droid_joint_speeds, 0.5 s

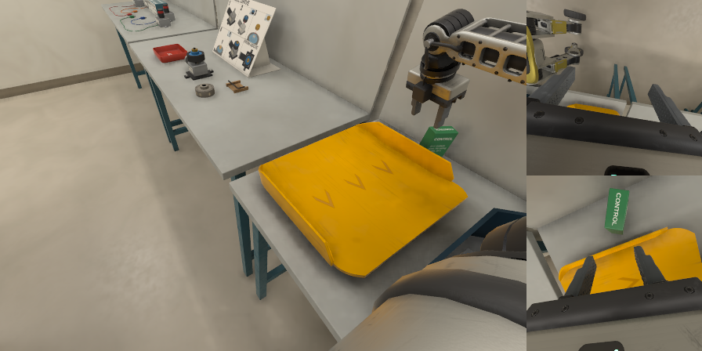R joints 104 88 -107 74 -110 86 86, 347 -679 161, -5 -36 -93, -99 14 0, 58. L joints 124 37 -85 96 -59 110 156, 380 150 406, 0 0 -100, 100 0 0, 110. Torso joints 460. Base. Head -32 45. Camera 109 -43 485, 60 -37 -71, -53 -85 0

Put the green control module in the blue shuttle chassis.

[-0.17, -0.09, -0.07, -0.44, 0.05, -0.16, 0.13, 0.47, 0.00, 0.00, 0.00, 0.00, 0.00, 0.00, 0.00, 0.00, 0.000, 0.000, 0.000, 0.000, 0.00, 0.00]
